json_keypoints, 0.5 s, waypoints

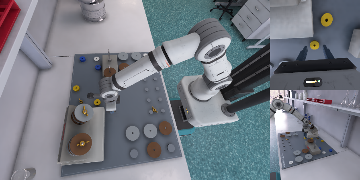R 651 63 52, 0 0 -100, -1 -100 0, 54. Base. Camera 618 296 710, -15 -44 -89, -99 13 10
{"arm": {"points": [650.1, 63.3, 171.8, 650.9, 99.8, 51.7, 650.3, 25.9, 51.9]}, "base": [0.0, 0.0, 0.000]}

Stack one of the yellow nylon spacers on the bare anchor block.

{"arm": {"points": [651.4, 65.7, 141.5, 651.6, 101.5, 21.2, 651.1, 27.7, 21.9]}, "base": [0.4, 0.0, 0.000]}
